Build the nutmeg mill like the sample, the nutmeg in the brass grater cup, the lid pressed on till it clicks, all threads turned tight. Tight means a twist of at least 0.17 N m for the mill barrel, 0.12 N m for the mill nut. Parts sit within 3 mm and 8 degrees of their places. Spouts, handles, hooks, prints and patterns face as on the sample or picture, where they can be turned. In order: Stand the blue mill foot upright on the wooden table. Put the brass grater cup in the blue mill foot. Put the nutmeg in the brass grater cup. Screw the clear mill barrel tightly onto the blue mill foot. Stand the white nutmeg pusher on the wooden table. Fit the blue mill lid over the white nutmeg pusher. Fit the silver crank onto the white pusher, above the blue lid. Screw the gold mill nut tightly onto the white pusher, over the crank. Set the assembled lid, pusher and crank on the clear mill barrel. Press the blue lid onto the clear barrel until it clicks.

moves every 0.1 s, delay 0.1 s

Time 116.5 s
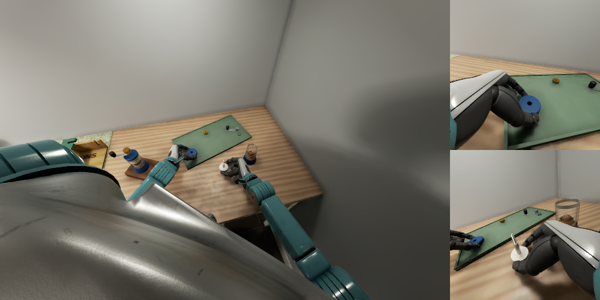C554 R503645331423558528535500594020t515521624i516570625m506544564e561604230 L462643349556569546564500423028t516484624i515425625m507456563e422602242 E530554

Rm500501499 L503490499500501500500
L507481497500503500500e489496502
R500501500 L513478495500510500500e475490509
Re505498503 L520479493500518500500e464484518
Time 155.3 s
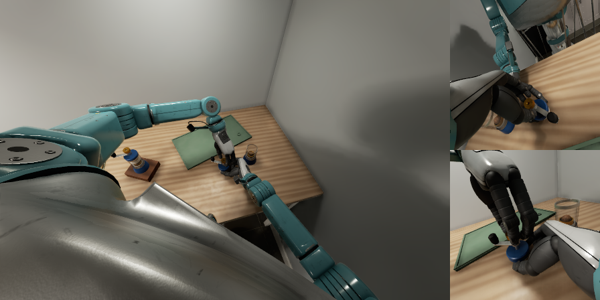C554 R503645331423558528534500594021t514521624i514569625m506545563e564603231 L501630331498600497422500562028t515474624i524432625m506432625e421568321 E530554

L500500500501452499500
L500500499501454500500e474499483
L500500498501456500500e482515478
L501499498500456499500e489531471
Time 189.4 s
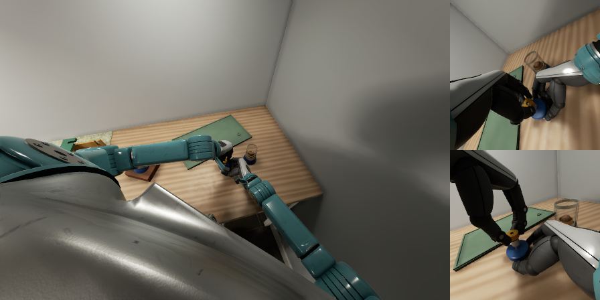C554 R503645331423558528535500594021t515521624i515570625m506545563e565603232 L502631331499600501432500427015t516468624i524438625m506438625e411580305 E530554

L500500500499548499500t499485495e490462524
L500501500499544499500
L500501501499543500500
L500500500499543500500
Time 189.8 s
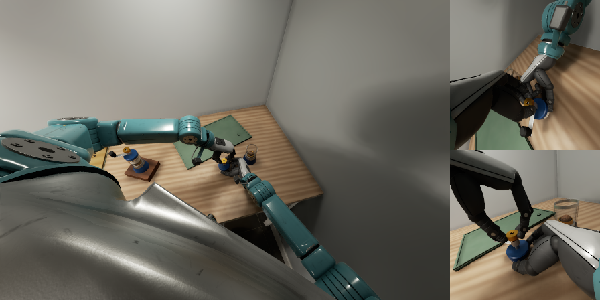C554 R503645331423558528535500594021t515521624i515569625m506545563e565603231 L501631331499600501401499488014t518468624i524438625m506439625e410568314 E530554

L501500499499532499500
L501500498499515499500t494485495m500506498
hold
hold
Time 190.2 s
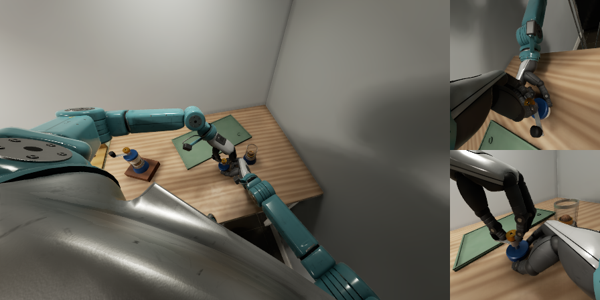C554 R503645331423558528535500594021t516520625i515569625m506545563e564603231 L502631331500600500403500524014t520468624i524438625m506440625e413568317 E530554

Rt499518496i502485497 L500500499500501500500t492485495m500505498
Rt499509499i501493499
Rt500499500i500501500
Lt491485495
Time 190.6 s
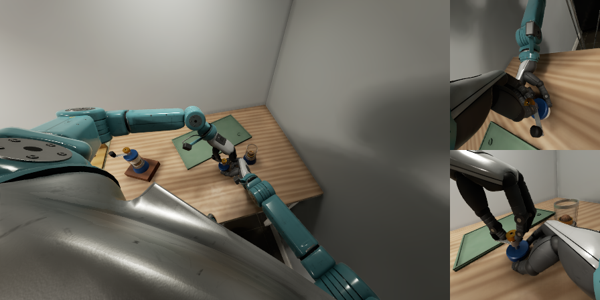C554 R503645331423558529535500594022t516520625i515569625m506545563e564603231 L502631331500600500403500525014t519468624i524438625m506440625e413568317 E530554

Rt500499500i500502500
Rt499499500i500502500
Rt499497500i500503500 Lt498486495i499506498m500508496
Rt499492499i500510500m500499505
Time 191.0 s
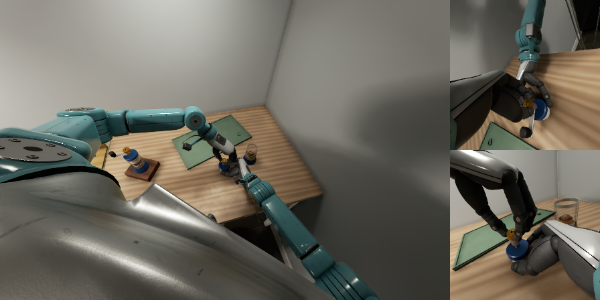C554 R503646331423558528535500594026t516518625i515572625m506545563e564603232 L502630331500600500403500525014t510468624i524439625m506437626e413568317 E530554

Rt500492499i501513500m500500506 Lt502486496m500510496
Ri501510500m500500506
Ri500504500m500500506 Lt504486496
Rt500499500m500499505
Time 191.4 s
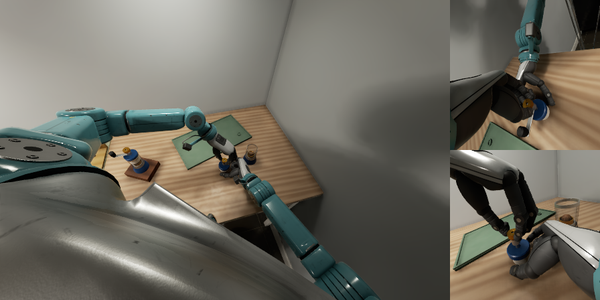C554 R503646331423558528534500594039t515510624i515584625m506544569e564603232 L502631331500600500403500525015t510468624i524440625m507437625e413568317 E530554

Ri500499500m500499504
hold
Rm500500501 Lt503485496
R501499500
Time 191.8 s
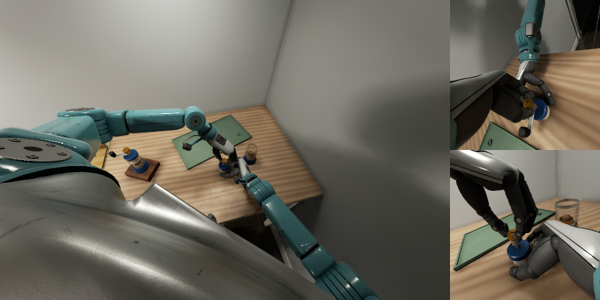C554 R503645331423558528534500594039t515510624i515584625m506543574e564603232 L502631331500600500403500525015t512468624i524440625m507438625e413568317 E530554

hold
R506496497
R513490494 Lt503485495
R520484488500504500500 L501493500
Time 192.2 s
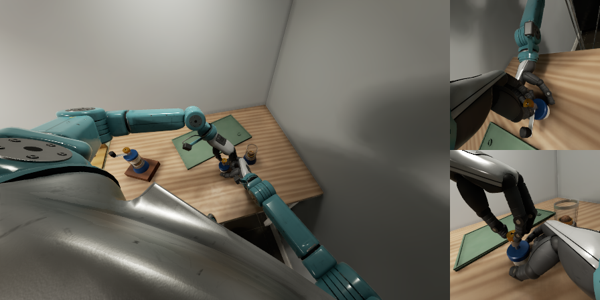C554 R505644330423558528535500594039t515510624i515584625m506543574e568603230 L502631331500600500403500525015t513469624i524439625m507438625e413568317 E530554

R524479483500509500500 L501482500
R526476477499514499500 L500470500500494500500
R528473473499518499500 L500461500500487500500
R531472476500520499500e481510457 L504456502500482500500
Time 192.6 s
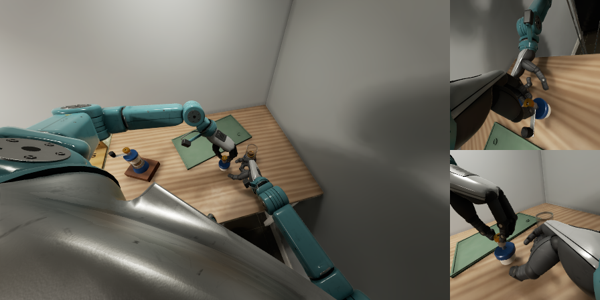C554 R516634322429559539549501587039t515510624i515584625m506543574e565609212 L502621331500600500402500519015t514468624i524439625m507438625e410563317 E530554

R534471483500520498500 L512454505500479500500
R536470493499520499500e484503484 L523461509500478500500t503485495m499509496
R536471502499520499500e496500500 L534471514500478500500
R532475508499518499500e508498513 L541484518499479500500
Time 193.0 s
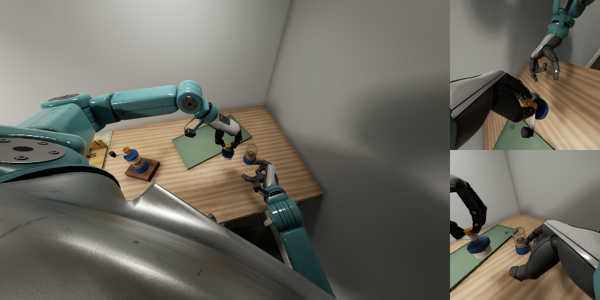C554 R531622317445560557572500569039t515510624i515584625m506543574e561610204 L509604334500600501401500488015t514468624i524439625m507438625e416562322 E530554

R527479511499515499500e514497520 L545494519500479500500
R521484510499512500500e514496520 L542503517500480500500
R515487508500509500500e513495517 L535508514500483500500
R509492505500506499500e509496511 L524512510500488500500
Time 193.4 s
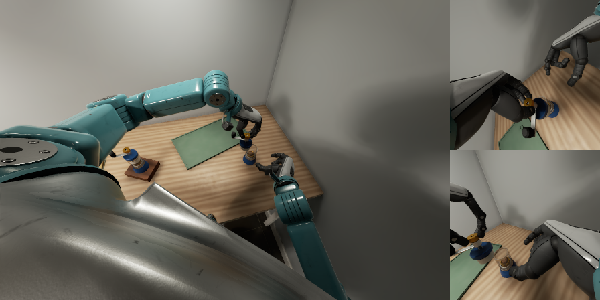C554 R543613321458561567585500553039t515510624i515584625m506543574e567609212 L527602341499600500409499459015t515468624i524438625m506438625e435568326 E530554

R504497502 L513515505501493500500
R500500501500500500500 L504513502
L501506501500499499500
R500500500
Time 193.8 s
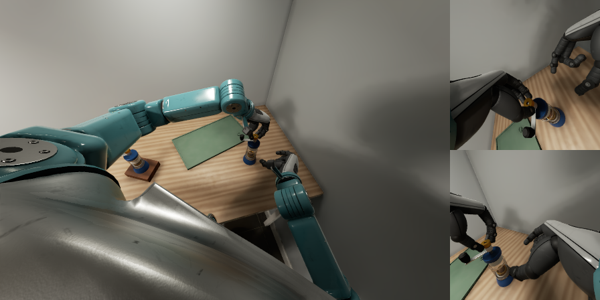C554 R544612322461562568587500550039t515510624i515584625m506543574e568608213 L532607344499600500413499451015t515468624i524438625m506438625e439570326 E530554

hold
hold
hold
L499500499501497500500
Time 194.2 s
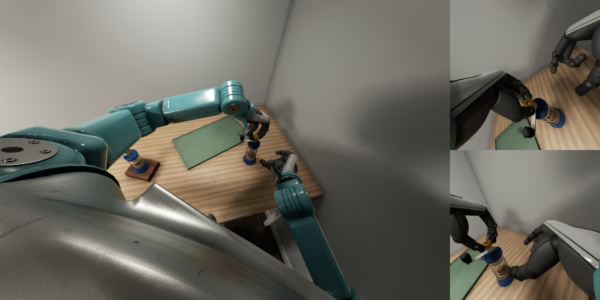C554 R545612322461562568587500550039t515510624i515584625m506543574e568608213 L532607344500600500413500451015t515468624i524438625m506438625e439570326 E530554

L499500499501492500500
L500500499501489500500
L500500500501488500500
L500501500502487500500
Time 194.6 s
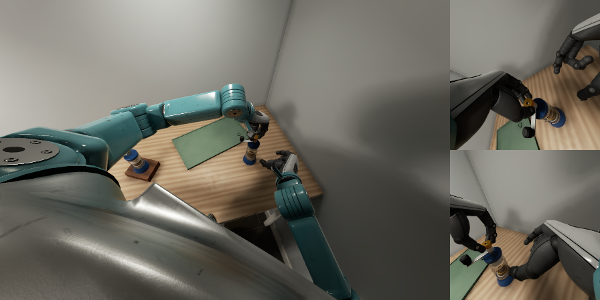C554 R545612322461562568587500550039t515510624i515584625m506543574e568608213 L532607344500600501421501439015t515468624i524438625m506438625e440572325 E530554

L500501499502487500500
L500500498501488500500
L499500499501488501500
L500502500501491501500
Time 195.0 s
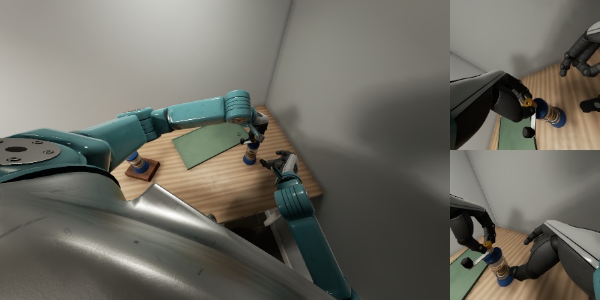C554 R545612322461562568587500550039t515510624i515584625m506543574e568608213 L532608343499600504434502425015t515468624i524438625m506438625e444575324 E530554

L500504500
L499505500
L499505500
L500505500
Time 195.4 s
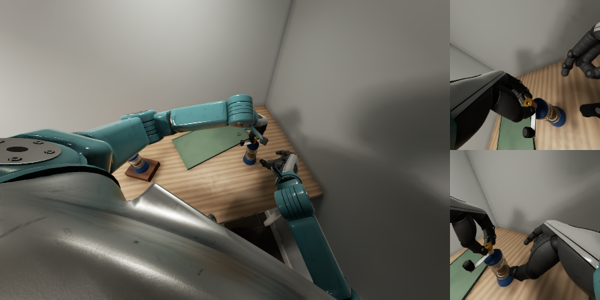C554 R545612322461562568587500550039t515510624i515584625m506543574e568608213 L532610343499600504436502423015t515468624i524438625m506438625e444576323 E530554

L500505500
L500504500t500486496
L500504500
L500505500
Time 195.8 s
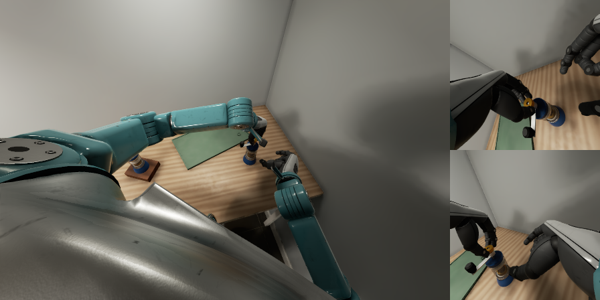C554 R545612322461562568587500550039t515510624i515584625m506543574e568608213 L531612344498600504436502423015t515468624i524439625m506438625e444577323 E530554

L500505500
L500504500
L500504500
L500505500
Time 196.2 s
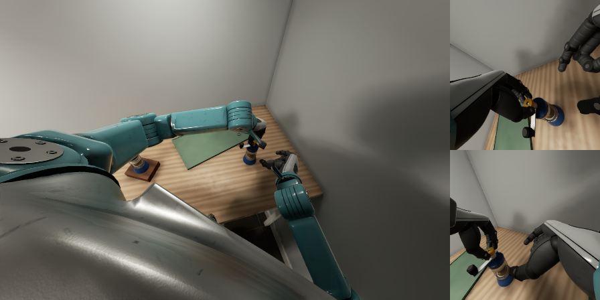C554 R545612322461562568587500550039t515510624i515584625m506543574e568608213 L531614343498600504436502423015t515468624i524439625m506438625e444577322 E530554

L500505500
L500505500
L500505500
hold
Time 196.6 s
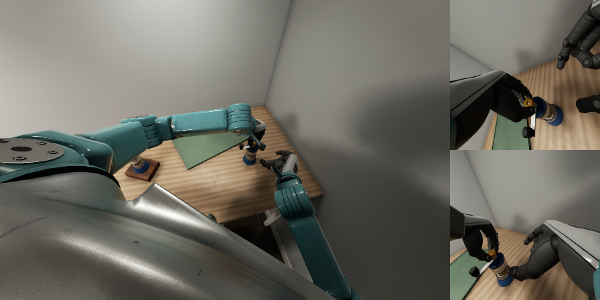C554 R545612322461562568587500550039t515510624i515584625m506543574e568608213 L531616344498600504436502423015t515468624i524439625m506438625e443578321 E530554

L500501500
L500500500
hold
hold
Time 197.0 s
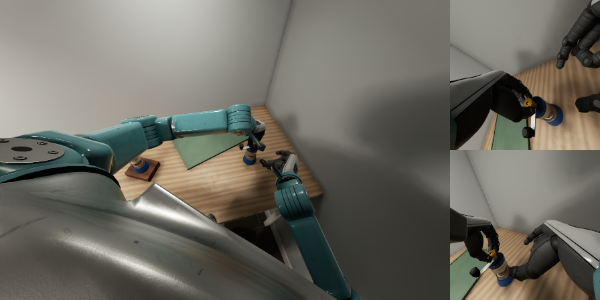C554 R545612322461562568587500550039t515510624i515584625m506543574e568608213 L532616344499600504436502423015t515468624i524439625m506438625e443578321 E530554

hold
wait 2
Lt501491498i499504499m500505498
Lt500498500i500501500m500501500
Lt500501500i500499500m500499500
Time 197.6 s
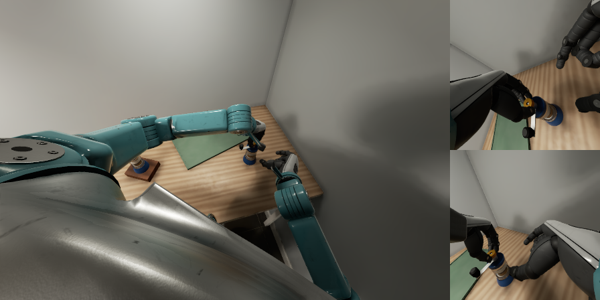C554 R545612322461562568587500550039t515510624i515584625m506543574e568608213 L532616344499600504436502423016t515469624i524438625m507438625e443578321 E530554

Lt500501500i500498500m500498500
Lt500502500i500497500m500498500
Lt500502500i500497500m500497500
Lt500507500i500493500m500493500
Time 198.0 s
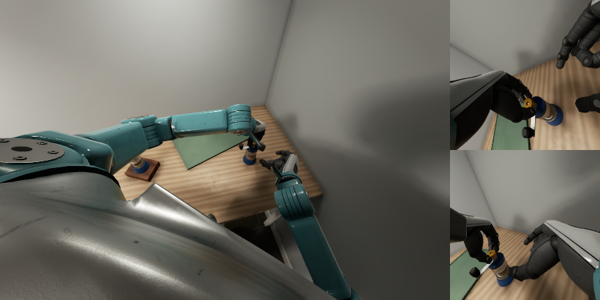C554 R545612322461562568587500550039t515510624i515584625m506543574e568608213 L531616344498600504436502423021t514471624i524436625m507435625e443578321 E530554

hold
Lt501504500
hold
hold
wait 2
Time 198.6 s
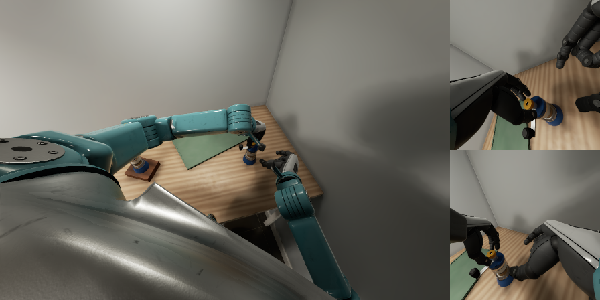C554 R545612322461562568587500550039t515510624i515584625m506543574e568608213 L531616344498600504436502423032t515477624i524430625m507429625e443578321 E530554

hold
L500500500500497500500
L501501500499489499500
L501503500499481499500
L501505500498474499500
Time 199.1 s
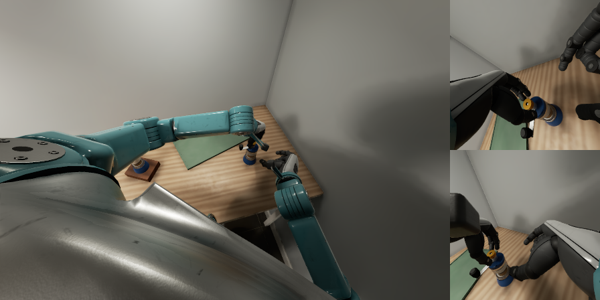C554 R545612322461562568587500550039t515510624i515584625m506543574e568608213 L532617344499600503449502414032t515477624i524430625m507429625e447580320 E530554

L501505501498472499500
L501505501499476499500
L500503500500482500500
L500501500500491500500
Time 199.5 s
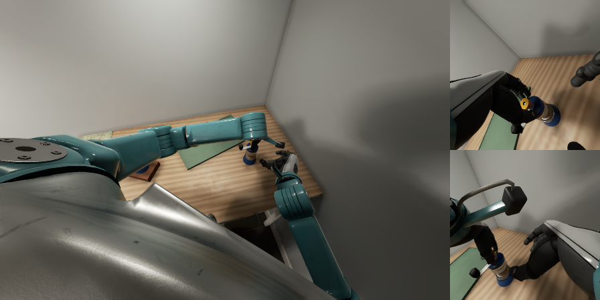C554 R545612322461562568587500550039t515510624i515584625m506543574e568608213 L532619344500600501482501402032t515477624i524430625m507429625e455585317 E530554

hold
L500500500
hold
L500501500t500496500i499503500m500504500
L500503500i499504500m500505500
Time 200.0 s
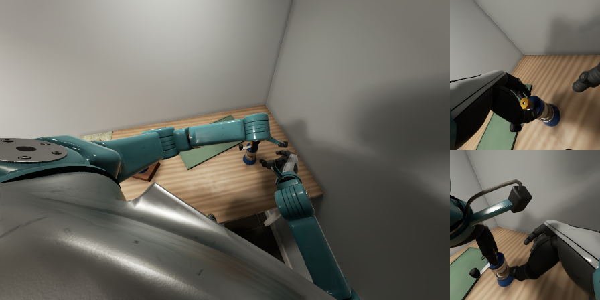C554 R545612322461562568587500550039t515510624i515584625m506543574e568608213 L532619344500600501484501401031t515476625i524430625m507430625e456585317 E530554

L500505500t500496500
L500506500t500495499i500501500m500501499
L500506500t500499500m500501500
L500508500t500497499m500501500
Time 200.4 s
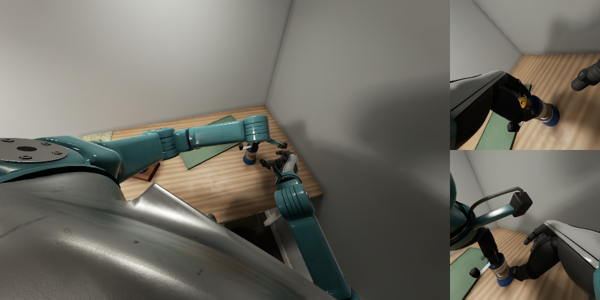C554 R545612322461561568587500550039t515510624i515584625m506543574e568608213 L532620344500600501484501401024t515473624i523433625m507434625e456585316 E530554

L499510500t501492498i500503499m500504499
L499513500t502485496i499506499m500506498
L499515500t502483496i499507499m499507498
L499517500
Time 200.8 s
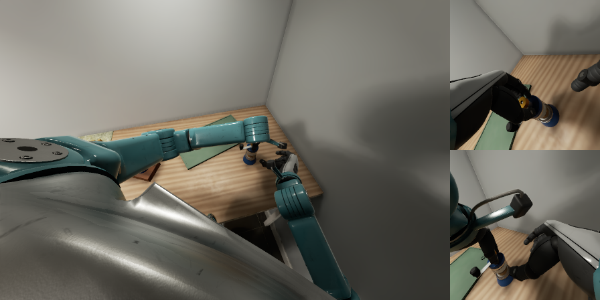C554 R545612323461561568587500550039t515510624i515584625m506543574e568608214 L533621344501600501483501401015t514468623i523438624m506438623e456586317 E530554

L498518502t501504502i501496501m500495502e497502499
L498521503t502506502m501494502
L498522503t503507502m501494502
L497523502t504506502i501496501m501495502
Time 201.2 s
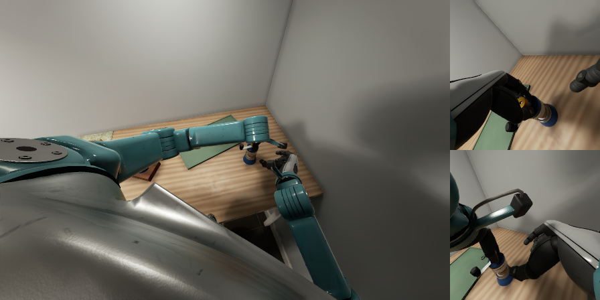C554 R545612323461561568587500550039t515510624i515584625m506543574e568608214 L533621344502600500483501401018t513470623i523437624m506436624e456585317 E530554

L501502502500500500500t504506502m500495502
Lt505506503i501495502m500494503
Lt503505502m500495502
Lt501500500i500501500
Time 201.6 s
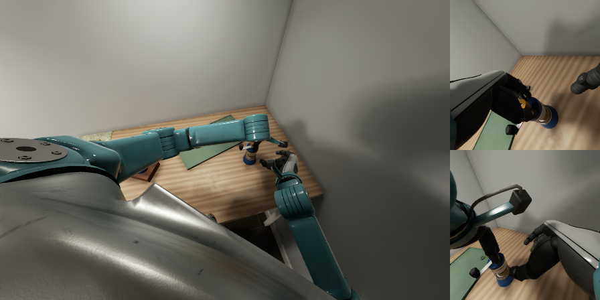C554 R545612322461562568587500550039t515510624i515584625m506543574e568608213 L533620344502600500483500401027t516475625i524432626m506434626e456585316 E530554

Lt501499500
L500503500t500505500i500497499m500492501
L499501500t500510500i500491500m500486501
R500501500 L499499500t500512499m500485500
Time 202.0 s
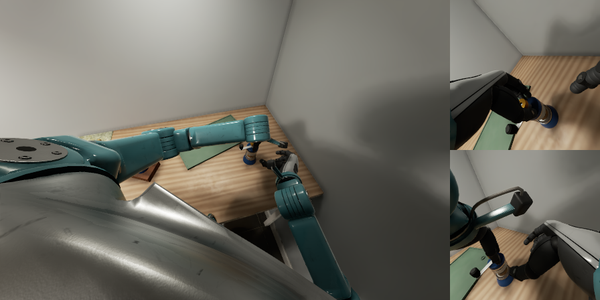C554 R545612322461562568587500550039t515510624i515584625m506543574e568608213 L533620344502600500483501401033t516477625i524430625m506429626e456585317 E530554

L500498500t499507499
L500491500t499501500m500501499
L499481500t499503500i500494500m500500499
L494471500t500509500i500489500m500495500
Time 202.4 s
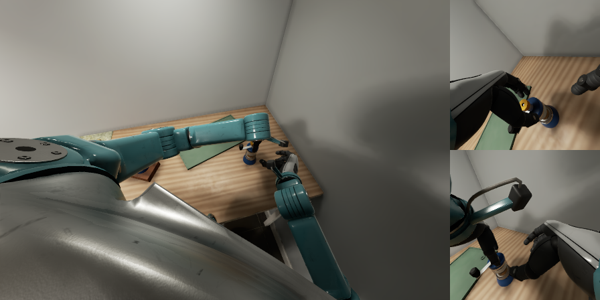C554 R544612322461562568587500550039t515510624i515584625m506543574e568608213 L533616344502600500483501401047t515484624i524424626m506420625e456584317 E530554

L486462500t500512500i500487500m500490500
L479462500t500509500m500492500e488486511
L476468500e484487510
L477477500
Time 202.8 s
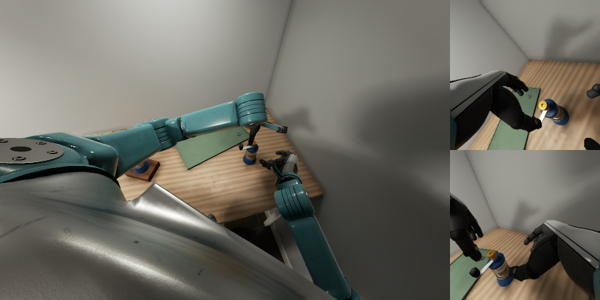C554 R545612322461562568587500550039t515510624i515584625m506543574e568608213 L525601344502600501483501401069t515495624i524411626m507411625e451579321 E530554

L481484500
L488490500
L495496500
L499499500
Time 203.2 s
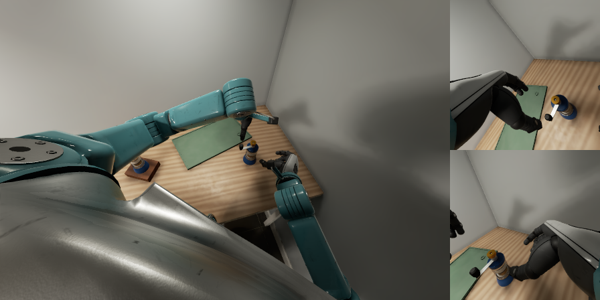C554 R545612322461562568587500550039t515510624i515584625m506543574e568608213 L519596344502600500483501401069t515495624i524411626m507411625e447577322 E530554

hold
hold
hold
hold
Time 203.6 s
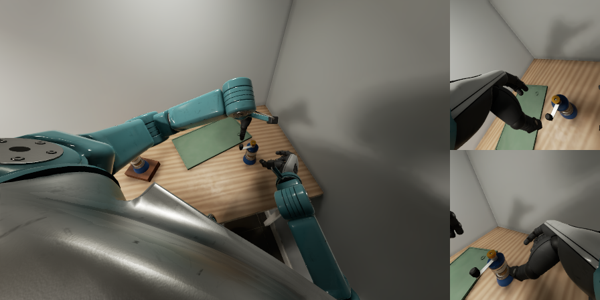C554 R545612322461562568587500550039t515510624i515584625m506543574e568608213 L519596344502600500483501401069t515495624i524411626m507411625e447577322 E530554

hold
hold
hold
hold
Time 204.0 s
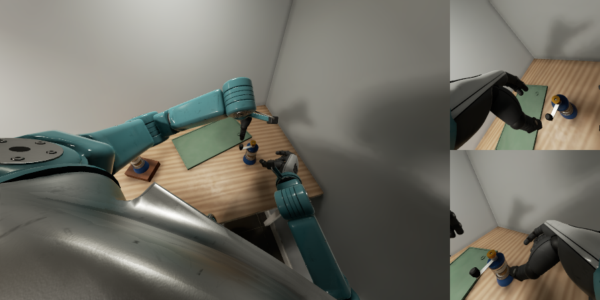C554 R544612322461562568587500550039t515510624i515584625m506543574e568608213 L519596344502600500483501401069t515495624i524411626m507411625e447577322 E530554

done
